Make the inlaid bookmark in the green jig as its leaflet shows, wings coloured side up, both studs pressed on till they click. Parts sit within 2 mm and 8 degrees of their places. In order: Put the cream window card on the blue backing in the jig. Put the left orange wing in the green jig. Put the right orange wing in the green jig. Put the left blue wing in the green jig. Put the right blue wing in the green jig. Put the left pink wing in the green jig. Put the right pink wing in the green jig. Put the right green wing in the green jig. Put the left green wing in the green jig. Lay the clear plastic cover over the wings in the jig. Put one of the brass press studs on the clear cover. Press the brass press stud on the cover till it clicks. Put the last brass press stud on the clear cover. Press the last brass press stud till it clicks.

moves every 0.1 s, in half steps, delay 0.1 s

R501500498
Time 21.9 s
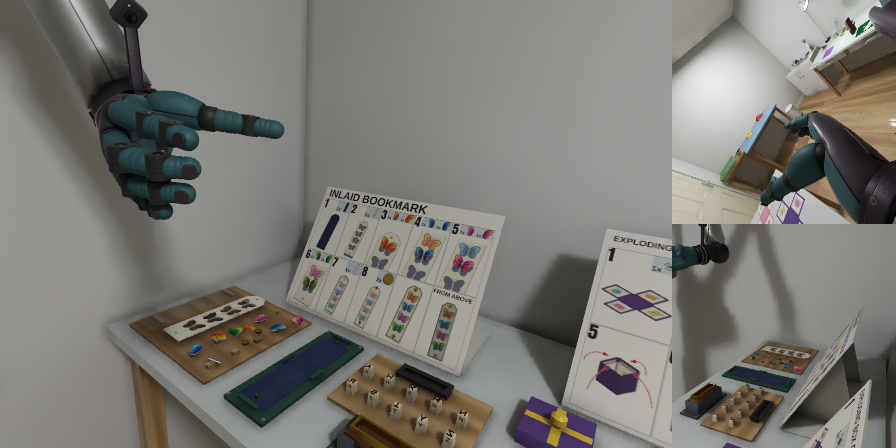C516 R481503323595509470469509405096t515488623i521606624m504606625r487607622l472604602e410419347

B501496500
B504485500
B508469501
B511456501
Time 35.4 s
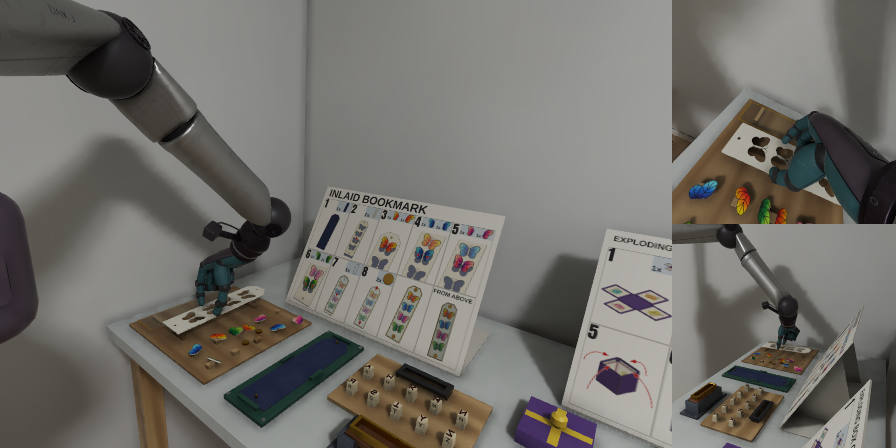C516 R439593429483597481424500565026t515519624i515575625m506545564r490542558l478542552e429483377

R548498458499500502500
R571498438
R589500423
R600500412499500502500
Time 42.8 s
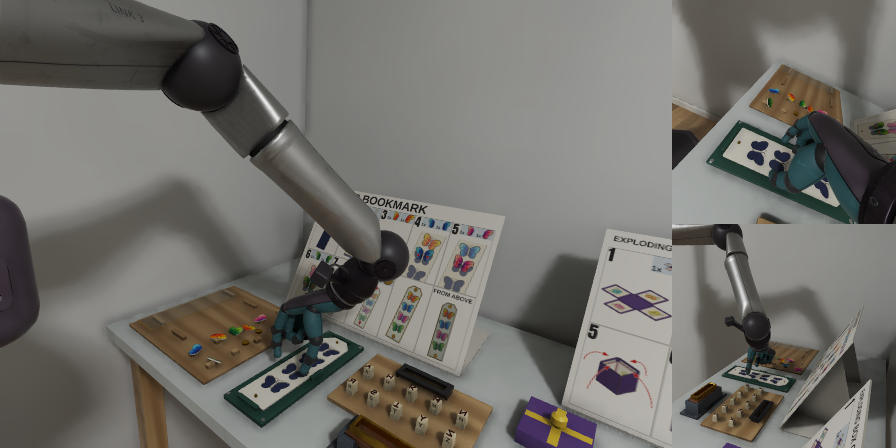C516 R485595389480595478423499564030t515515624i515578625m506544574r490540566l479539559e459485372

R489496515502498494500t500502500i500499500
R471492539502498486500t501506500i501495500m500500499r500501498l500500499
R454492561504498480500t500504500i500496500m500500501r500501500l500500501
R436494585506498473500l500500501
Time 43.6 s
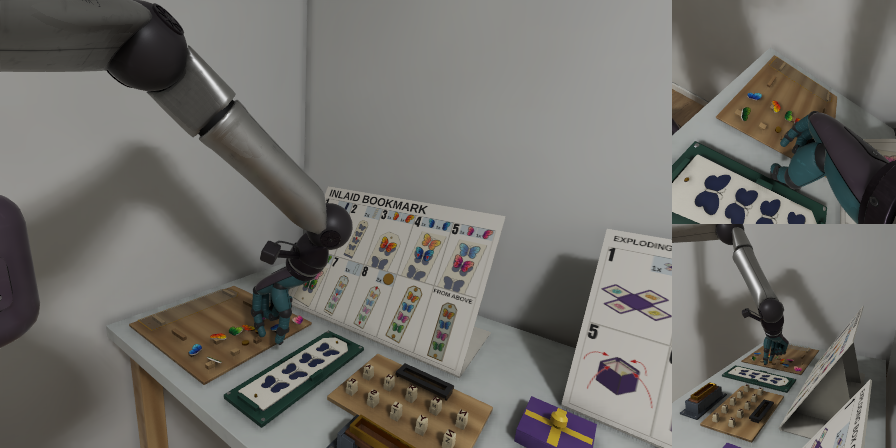C516 R471594410503598482424514563016t515525624i515568625m506544575r490540566l479539560e437479376

R437504583508498473500t500505499i500495499m500500498r500500498l500500498
R458506556506498481500t500501500i500499500m500500499r500500499l500500499
R475506534504500489500t500505499i500495499m500500498r500500498l500500499
R489506515t500501500i500501500m500500501r500500501l501500501
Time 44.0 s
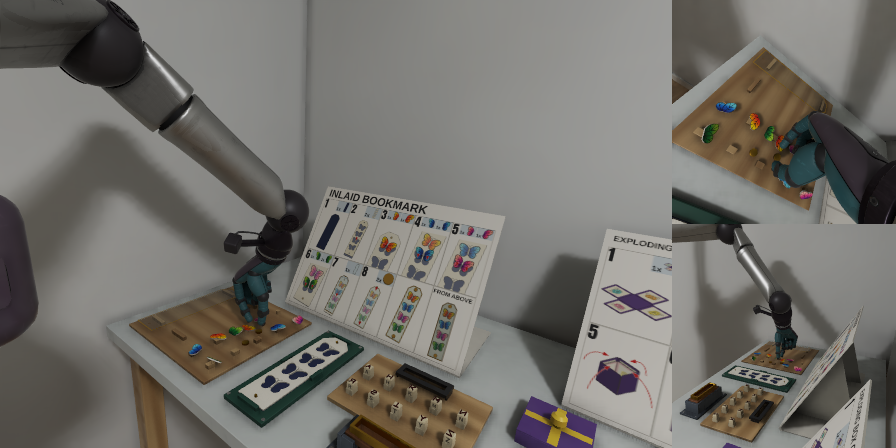C516 R463595422516598485425522563011t515528624i516566625m506544573r490540565l478539559e426480376

Rt500505499i500496499m500500499r500500499l501500499
R500500500502500499500t500499500i500501500m500500501r500500501l500500501
Rt500504499i500496499m500500499r500500499l500500499
R501498498t500496501i500502501m500500501r500500501l500500501
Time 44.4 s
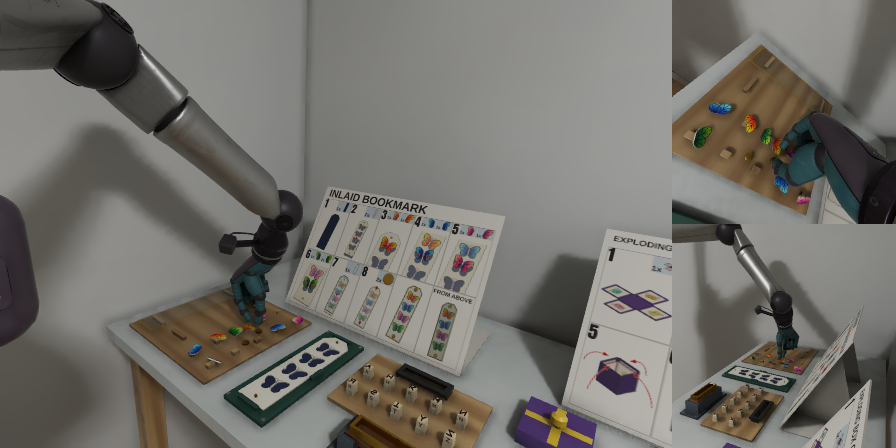C516 R463596423517598486426522563008t515531623i516564624m506543573r490540565l479539559e425480376

hold
R501500498i499503501
R501510496
R501518496498500499500
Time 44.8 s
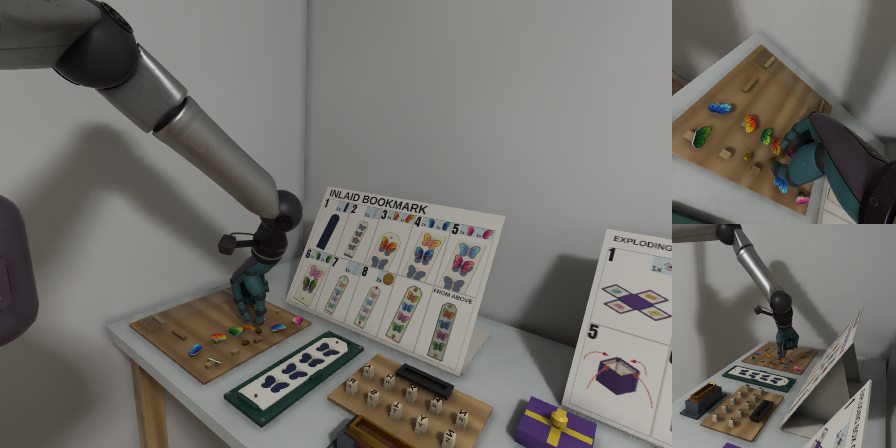C516 R463596423517598486426522563012t515527624i515566625m507543574r490540566l479539560e425480376

R501520496
R498516499
R494510505
R486506510
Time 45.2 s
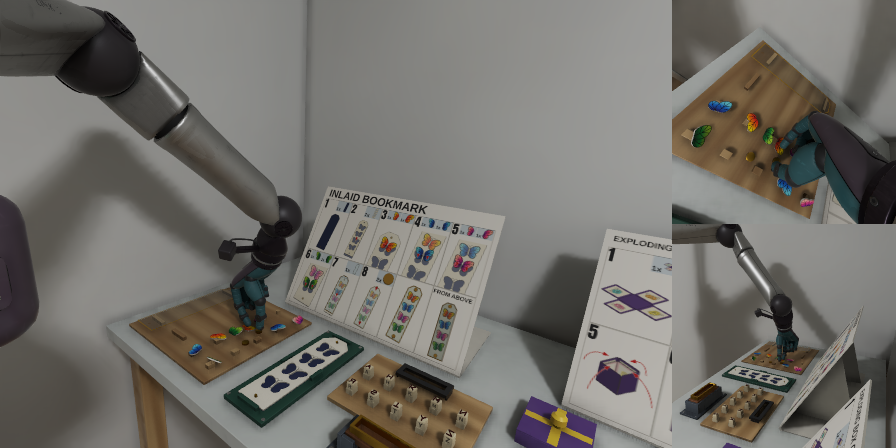C516 R463599423517597485426523563012t515527624i515565625m507543574r490540566l479539560e425482376

R483504516
R479502521
R479502521i500505501
R479500521
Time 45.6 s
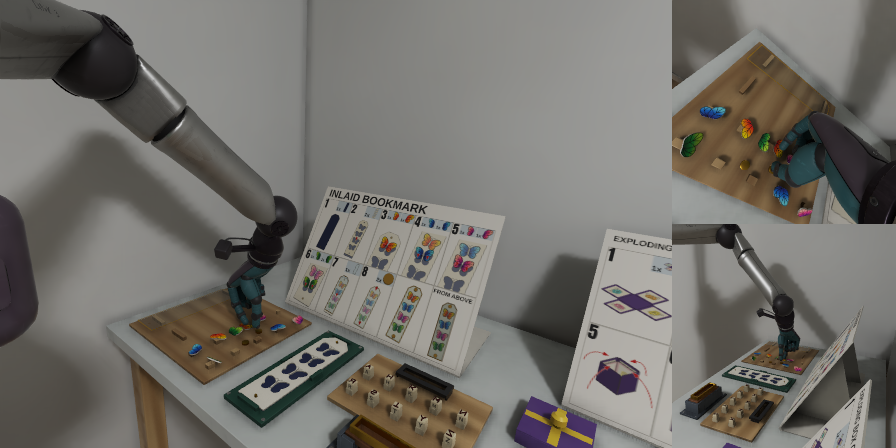C516 R460599425517597485426523563011t515527624i516562624m507543574r490540566l479539560e425483376

R483496514i499507502
R491492508i499508502
R498482501i498508502
R501474498
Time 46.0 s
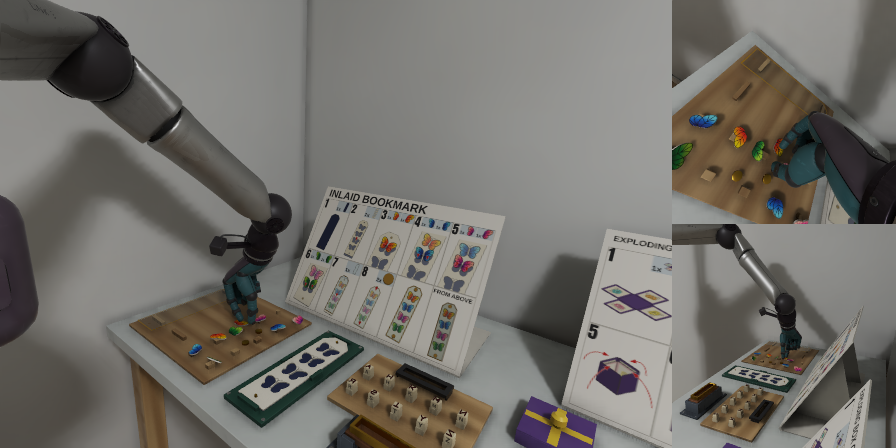C516 R458598428517597485426523563014t515527624i515568626m507544574r490540566l479539560e423483376

R501476498i499502500
Ri500497499
hold
Ri501497499
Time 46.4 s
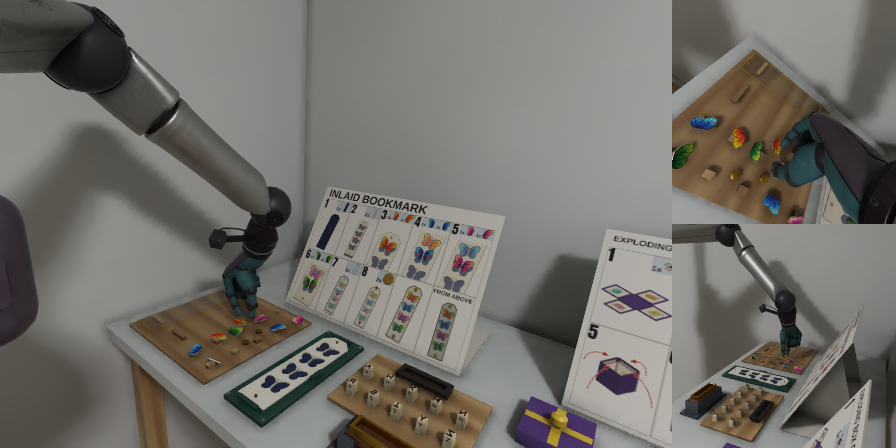C516 R458595428517597485426523563014t515527624i515568626m507544574r490540566l479539560e422481376

hold
Ri500499500
hold
Rt500496501i499505501
Rt500486502i499518502
Rt500472501i499526501
Rt500468498i500527498
Rt500476497i501521497
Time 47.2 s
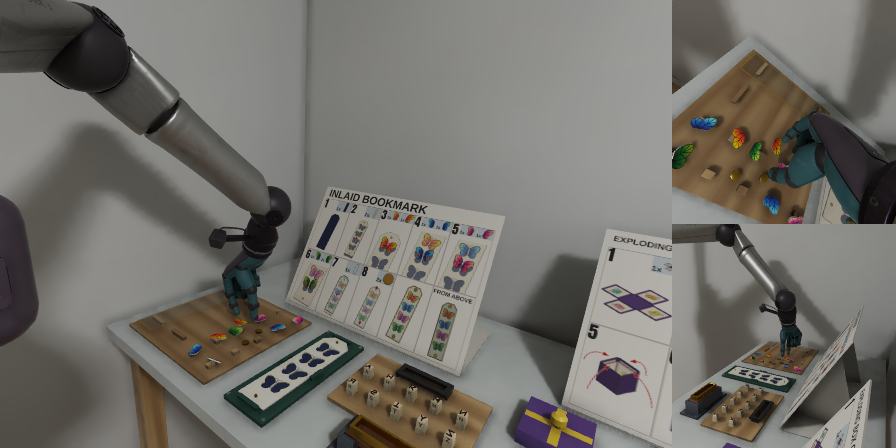C516 R458595428517597485426523563035t515513627i514584627m507544574r490540566l479539560e422481376

Rt500487497i501513497
Rt500494498
hold
Rt500499500
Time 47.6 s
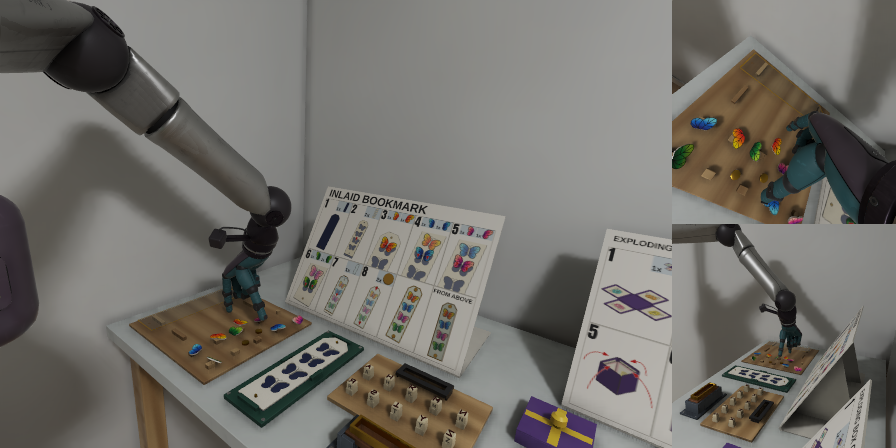C516 R458595428517597485426523563071t515489623i515605624m506544574r490540566l479539560e422481376

hold
hold
R501498498502504501500t500511502i500491502
R501498498502512501500t500511501i500482497
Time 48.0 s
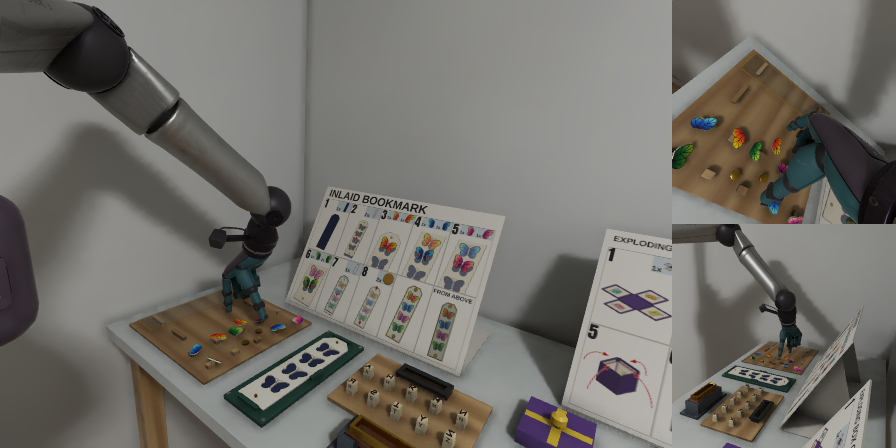C516 R458595428517597485426523563071t515488623i515605624m506544574r490540566l479539560e422481376

R500498500504524501500t500513500
R498498499506534502500t500509497i500487488
R498498499508542500500t500510491i501488485
R498498499508548500500t500513483i501489488
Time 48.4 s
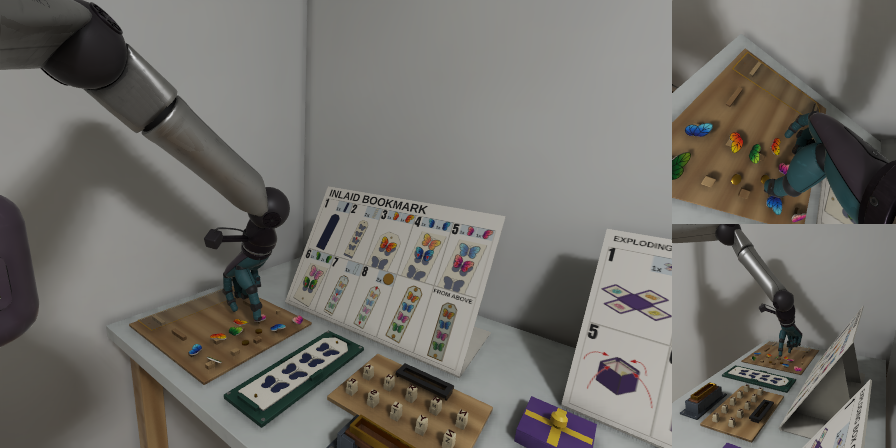C516 R457595428515598485434521573044t515504623i515583616m506544574r490540566l479539560e421479376

R498498499508550500500t501510485i502490494e474486496
R498498501508552500500t501511491i501490499
R498498501508552500500t501510497
R498498499510552501500t501512499
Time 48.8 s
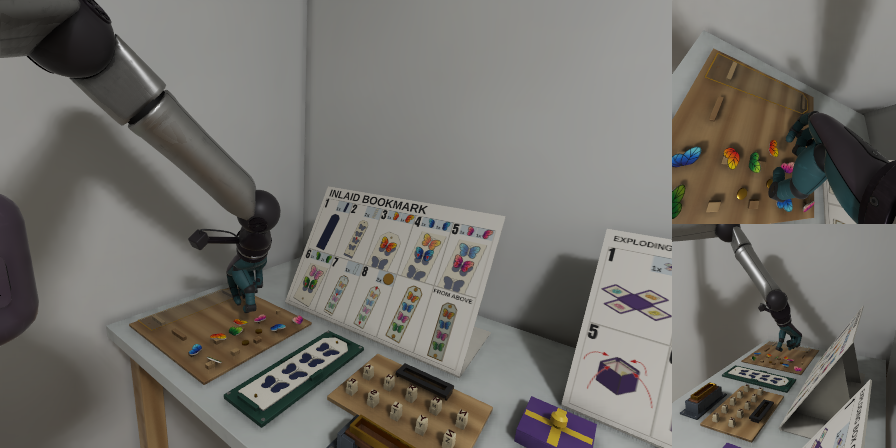C516 R456595429511598486454518587025t516517607i517570607m506544574r490540566l479539560e418477375

R498498499510552501500i500497500
R496498499510552501500t499496499i500498499
R496498501508552500500t500498500i500498500
R496500499508550500500t501500500
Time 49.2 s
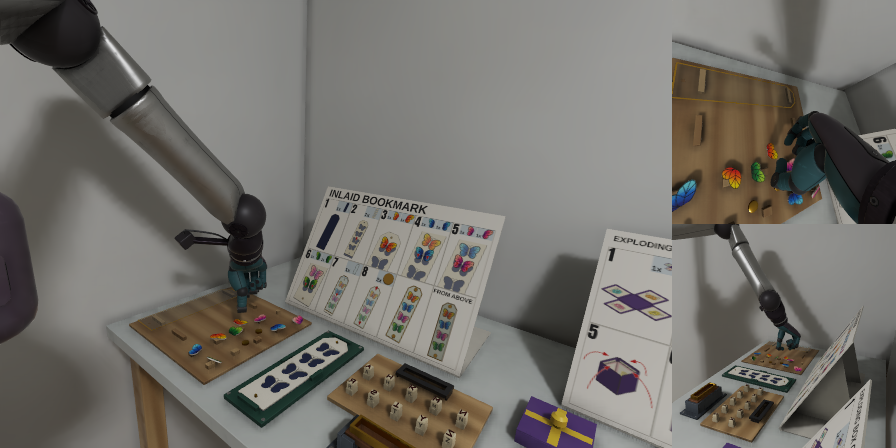C516 R456595429506599489484512598014t517525606i518565607m506544574r490540566l479539560e414473374

R496500499508550500500t501503500
R498498499508550500500t500504500e467498492
R496498499508552500500t499501500i500498500
R496498501508552500500t500503499i501496499m500500498r500500498l500500498
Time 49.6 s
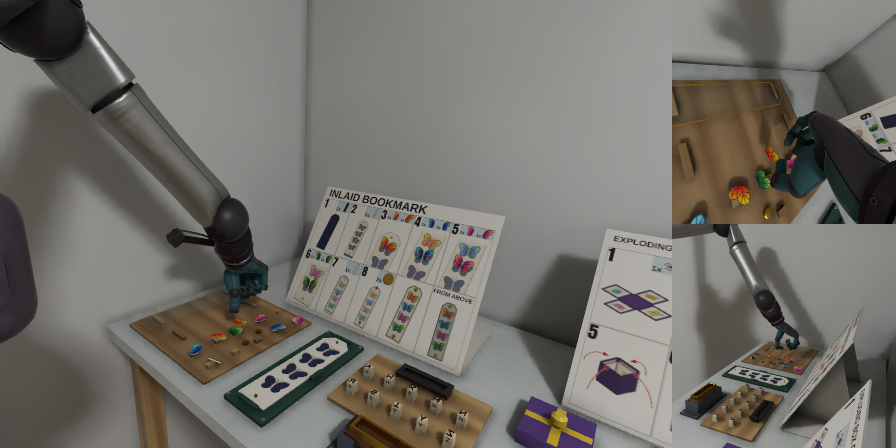C516 R455595430503600491508508599012t517527606i518564608m506544574r490540566l479539560e411472374

R496498501508552500500t500501500i500499500m500500501r499500500l501500500
R496498499508552500500t501501500i500501500r500500501
R496500499508550500500r500500501l500500501
R496500499508550500500
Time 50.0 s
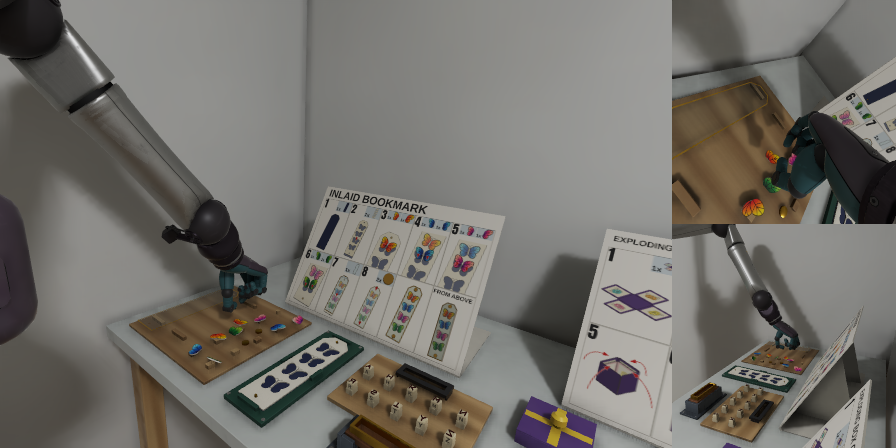C516 R454595430501600496539504592009t518529606i518563608m507543574r490540566l479539559e403473372

R496506499508542500500
R498514499506534500500
R499526498504522501500
R501532498
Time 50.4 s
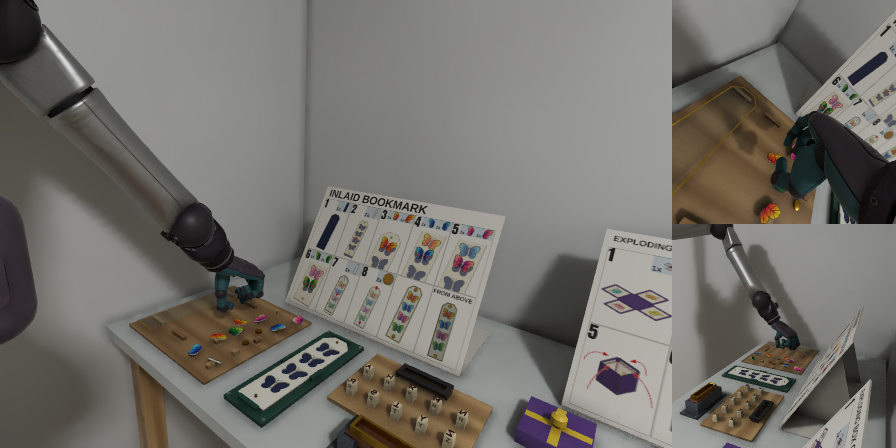C516 R453597431500600500559500581009t518529606i518564608m506543575r490540566l478539560e399476370

R500530500502506501500
R501524498
R501514498
hold
